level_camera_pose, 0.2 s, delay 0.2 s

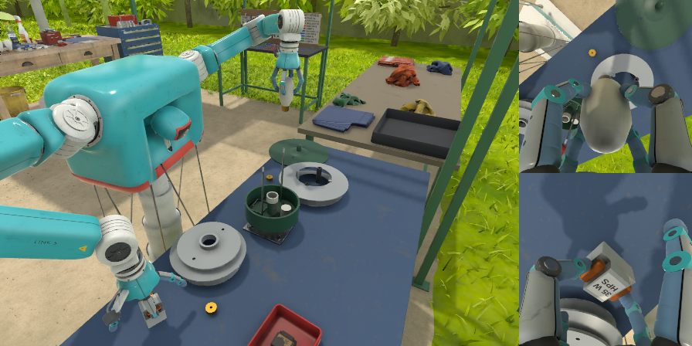R -238 601 390, 9 99 5, -60 1 80, 46, tips 0 -29 121, 81 0 119, 0 31 122, -79 0 120. L 98 306 1024, 0 100 0, 35 0 94, 45, tips 0 29 122, 29 0 123, 0 -29 122, -29 0 122. Base. Camera 679, 1 54 84, 100 -1 0
R440650347509599505440501580046t500500500i500500500m500500500r500500500 L525577506500600500535500594045t500500500i500500500m500500500r500500500 B500500500

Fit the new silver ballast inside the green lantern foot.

R443629350509599504446502584031t500539474i495500503m500448452r505500502 L524577506500600500535500594030t501471485i456499469m509543470r534498481
